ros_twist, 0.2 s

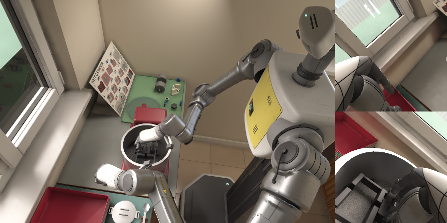R 526 6 168, 1 -1 -100, 100 6 1, 26, tips 15 29 134, 26 71 135, 7 72 135, -11 47 60. L 632 223 272, 17 -6 -98, -93 34 -18, 14, tips 15 -29 134, 16 -72 136, 7 -47 80, -11 -43 71. Base. Camera 433 550 1101, 2 -65 -76, -99 -12 8

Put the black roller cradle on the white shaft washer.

right_twist: {linear: {x: 0.001, y: 0.001, z: -0.003}, angular: {x: 0.00, y: 0.00, z: 0.00}}
right_gripper: {position: 0.027}
right_thumb: {thumb_x: -0.008, thumb_y: -0.106, thumb_z: 0.030}
right_index: {index_x: 0.007, index_y: 0.058, index_z: 0.015}
right_middle: {middle_x: 0.002, middle_y: 0.053, middle_z: 0.018}
right_ring: {ring_x: 0.000, ring_y: 0.000, ring_z: 0.000}
left_twist: {linear: {x: 0.000, y: 0.000, z: 0.000}, angular: {x: 0.00, y: 0.00, z: 0.00}}
left_gripper: {position: 0.014}
left_thumb: {thumb_x: 0.000, thumb_y: 0.000, thumb_z: 0.000}
left_index: {index_x: 0.000, index_y: 0.000, index_z: 0.000}
left_middle: {middle_x: 0.000, middle_y: 0.000, middle_z: 0.000}
left_ring: {ring_x: 0.000, ring_y: 0.000, ring_z: 0.000}
cmd_vel: {linear: {x: 0.000, y: 0.000}, angular: {z: 0.00}}
